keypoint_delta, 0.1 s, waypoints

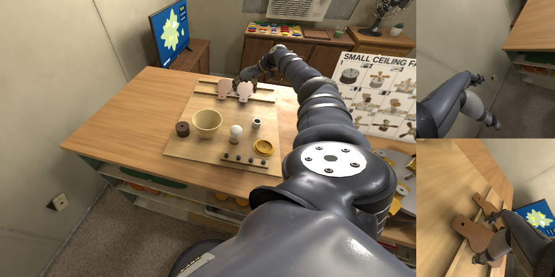R 191 482 729, 4 98 18, -98 0 22, 88, tips 15 -5 124, 23 98 126, 6 98 126, -10 41 66, -21 39 60. L -466 281 -36, 0 100 0, 64 0 -77, 96, tips 15 12 123, 21 -106 124, 4 -106 125, -13 -107 122, -28 -104 102. Base. Head -40 50. Camera 530, 0 77 64, 100 0 0

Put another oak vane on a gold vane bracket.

R500509500495499500505499500t500500500i500500500m500501500r500500500l499500500 L500500499 B500500500 E504498
